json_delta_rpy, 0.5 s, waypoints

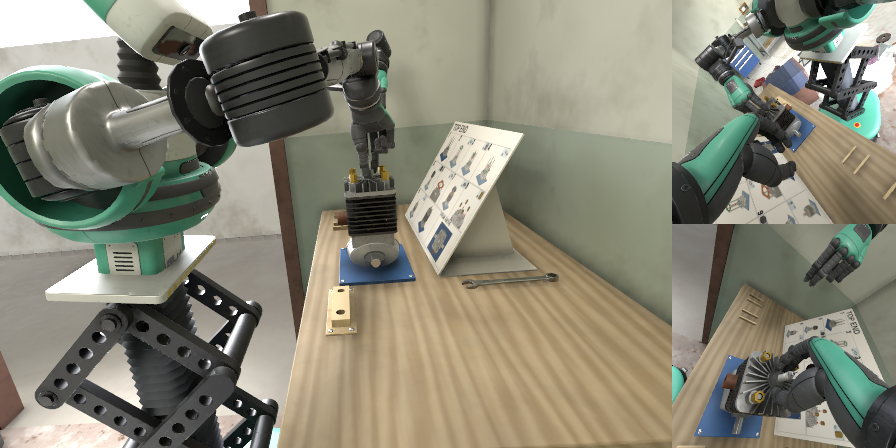R 420 96 212, 1 0 -100, 27 96 0, 26, tips 15 26 124, 24 67 126, 6 67 125, -10 40 66, -21 39 60. L 442 345 282, 0 0 -100, 34 94 0, 20, tips 15 -30 124, 24 -65 126, 7 -64 125, -10 -40 66, -21 -39 59. Base. Camera 374 -680 347, -4 95 -30, 100 1 -9

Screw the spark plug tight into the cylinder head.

{"right": {"position": {"x": 0.9, "y": 1.0, "z": -2.0}, "rotation": {"roll": 0.1, "pitch": 0.3, "yaw": 38.4}, "grip": 0.02, "thumb": {"thumb_x": 1.8, "thumb_y": 18.0, "thumb_z": -4.4}, "index": {"index_x": -1.7, "index_y": -11.5, "index_z": -2.1}, "middle": {"middle_x": 0.0, "middle_y": -9.6, "middle_z": -1.9}, "ring": {"ring_x": 0.0, "ring_y": 0.0, "ring_z": -2.5}, "little": {"little_x": 0.0, "little_y": 0.0, "little_z": -2.6}}, "left": {"position": {"x": 0.4, "y": 0.2, "z": -0.1}, "thumb": {"thumb_x": -0.2, "thumb_y": 0.0, "thumb_z": 0.5}, "index": {"index_x": 0.6, "index_y": -0.2, "index_z": -0.1}, "middle": {"middle_x": 0.0, "middle_y": -0.1, "middle_z": 0.0}, "ring": {"ring_x": 0.0, "ring_y": 0.0, "ring_z": 0.1}, "little": {"little_x": 0.4, "little_y": 0.0, "little_z": -0.8}}, "base": {"forward": 0.1, "left": 0.0, "turn_left": 0.0}}
